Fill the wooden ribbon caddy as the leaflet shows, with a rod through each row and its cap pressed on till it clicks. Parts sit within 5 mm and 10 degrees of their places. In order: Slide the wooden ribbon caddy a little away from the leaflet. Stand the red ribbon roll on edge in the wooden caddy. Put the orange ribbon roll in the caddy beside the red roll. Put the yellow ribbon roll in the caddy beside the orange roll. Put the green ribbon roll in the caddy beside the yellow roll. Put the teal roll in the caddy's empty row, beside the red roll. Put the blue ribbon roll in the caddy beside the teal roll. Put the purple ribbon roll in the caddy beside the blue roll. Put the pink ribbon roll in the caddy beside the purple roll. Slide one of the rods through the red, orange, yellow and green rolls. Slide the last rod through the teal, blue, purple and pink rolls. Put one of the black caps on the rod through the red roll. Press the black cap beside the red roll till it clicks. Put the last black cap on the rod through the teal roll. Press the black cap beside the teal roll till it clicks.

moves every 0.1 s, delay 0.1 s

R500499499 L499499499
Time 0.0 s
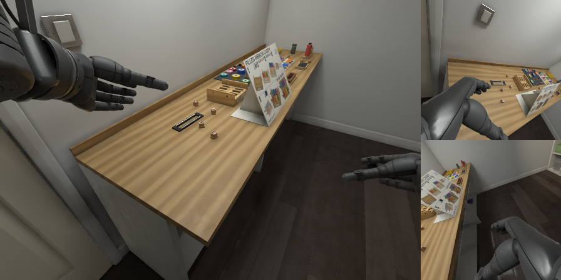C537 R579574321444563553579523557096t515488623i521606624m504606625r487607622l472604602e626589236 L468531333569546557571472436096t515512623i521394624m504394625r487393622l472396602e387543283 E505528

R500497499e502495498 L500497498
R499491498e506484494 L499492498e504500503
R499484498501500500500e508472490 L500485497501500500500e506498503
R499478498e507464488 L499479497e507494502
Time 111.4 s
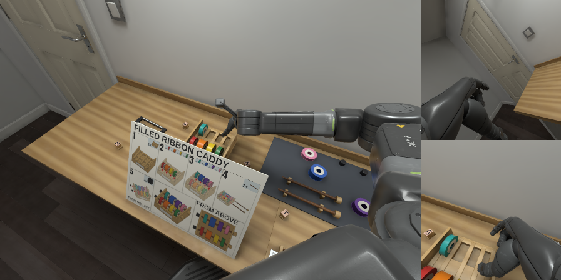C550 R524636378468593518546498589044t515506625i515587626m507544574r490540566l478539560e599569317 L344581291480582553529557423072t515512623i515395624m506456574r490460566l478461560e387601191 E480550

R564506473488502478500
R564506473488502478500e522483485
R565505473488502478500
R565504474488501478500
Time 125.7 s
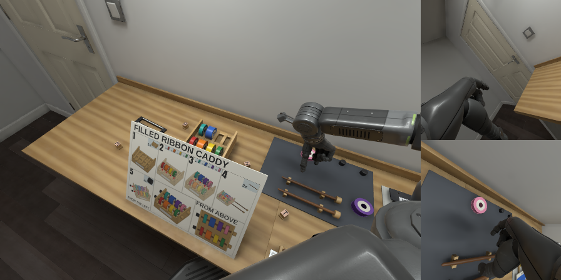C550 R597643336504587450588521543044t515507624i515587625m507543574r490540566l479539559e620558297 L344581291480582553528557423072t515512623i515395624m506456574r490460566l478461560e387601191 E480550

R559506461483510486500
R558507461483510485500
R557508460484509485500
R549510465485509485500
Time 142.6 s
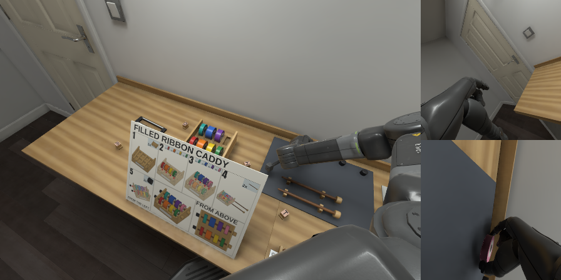C550 R601660367580560501499500600037t515512624i515583626m507543574r490540566l479539560e605570311 L344581291480582553528557423072t515512623i515395624m506456574r490460566l478461560e387601191 E480550

hold
Rt501502500i500497500
Rt501508499i501492499m500500498r500500498l500501498
Rt501514498i501486498m500500497r500500497l501500497
R500500500t501514498i501486498m500500497l501501497
R499495500t501517498i501484498m500500497r500500497l501501497
R498482500501501503500m500500497r500500497
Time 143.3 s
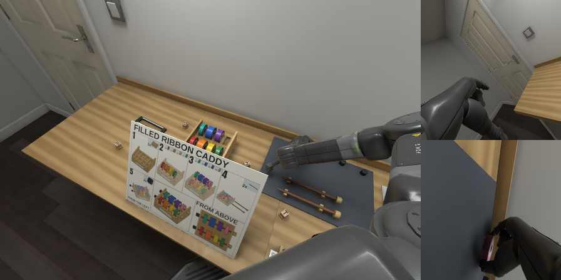C550 R601660367580560501499500600033t515514624i515580625m507543570r490540563l479540556e605570311 L344581291480582553528557423072t515512623i515395624m506456574r490460566l478461560e387601191 E480550

R492469502503502509500m500500497l500500498
R473464504506505520500m500500497r500500497l500500498e516477490
R453465507509508529500
R437468510509509532500m500500497r500501497l500501498
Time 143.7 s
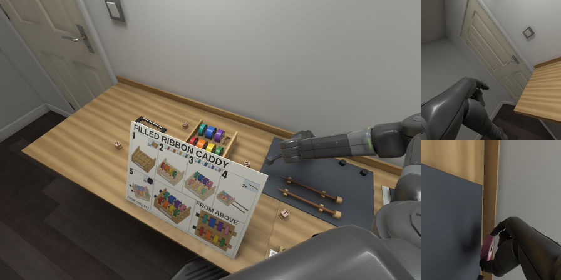C550 R595651368569572501503495600032t515514624i515580625m507543567r490540560l479540554e610564308 L344581291480582553528557423072t515512623i515395624m506456574r490460566l478461560e387601191 E480550

R433470512508509530500
R432469513507507528500
R435466512507507526500t500515498i502484498m500501498r500501498l500501498e490494512
R436461510506507526500
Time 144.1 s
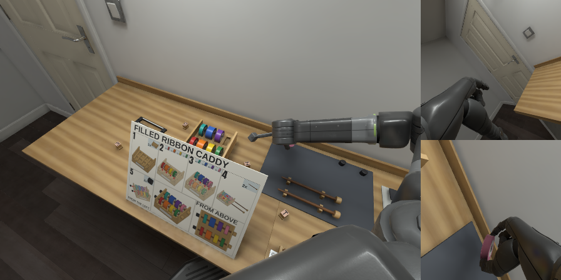C550 R569640372537593504517489598032t515514624i515580625m507543564r490541558l479541552e608562311 L344582291480582553529557423072t515512623i515395624m506456574r490460566l478461560e387602191 E480550

R438458508506507526500
R440457506506507527500m500501499r499502499
R440462505506508529500
R440481505505508531500e487503511
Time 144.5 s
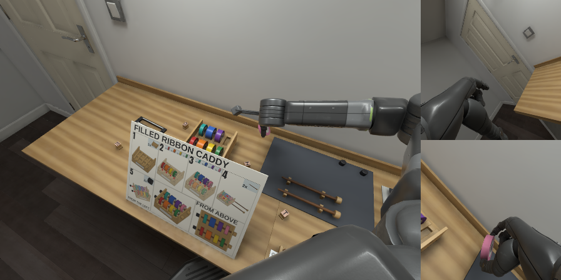C550 R542623375500599511532489594033t514514624i515580625m507545562r490543556l478542551e605560315 L344581291480582553529557423072t515512623i515395624m506456574r490460566l478461560e387601191 E480550

R442505505504508531500
R452535507503507525500
R463552508502505519500
R475554508502503512500
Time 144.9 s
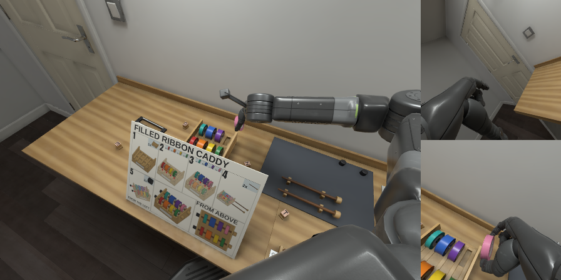C550 R521632378468593516543498590033t514514624i515580625m507545562r490543556l478542551e597568319 L344581291480582553529557423072t515512623i515395624m506456574r490460566l478461560e387601191 E480550

R485541506501501507500
R494523503501501503500
hold
hold
